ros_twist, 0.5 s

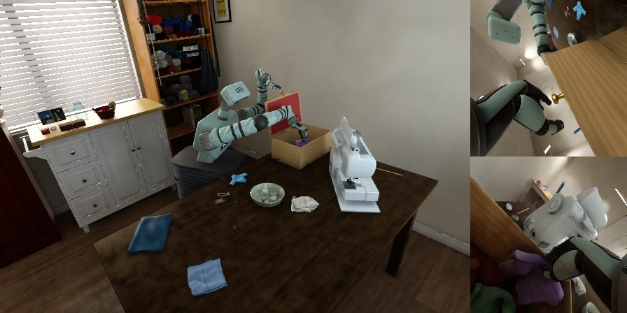R 621 102 159, 16 -8 -98, 88 -44 17, 0, tips 13 32 105, 18 45 104, 2 44 105. L 404 336 413, 93 -8 -37, 4 99 -11, 22, tips 13 -15 104, 13 -63 105, 5 -37 62. Base. Camera 852 -1369 845, -38 80 -47, 92 39 -8

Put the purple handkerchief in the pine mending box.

right_twist: {linear: {x: -0.008, y: 0.001, z: -0.029}, angular: {x: 0.00, y: 0.01, z: 0.00}}
right_gripper: {position: 0.000}
right_thumb: {thumb_x: 0.000, thumb_y: 0.000, thumb_z: 0.000}
right_index: {index_x: 0.000, index_y: 0.000, index_z: 0.000}
right_middle: {middle_x: 0.000, middle_y: 0.000, middle_z: 0.000}
left_twist: {linear: {x: 0.000, y: 0.000, z: 0.000}, angular: {x: 0.00, y: 0.00, z: 0.00}}
left_gripper: {position: 0.022}
left_thumb: {thumb_x: 0.000, thumb_y: 0.000, thumb_z: 0.000}
left_index: {index_x: 0.000, index_y: 0.000, index_z: 0.000}
left_middle: {middle_x: 0.000, middle_y: 0.000, middle_z: 0.000}
cmd_vel: {linear: {x: 0.000, y: 0.000}, angular: {z: 0.000}}
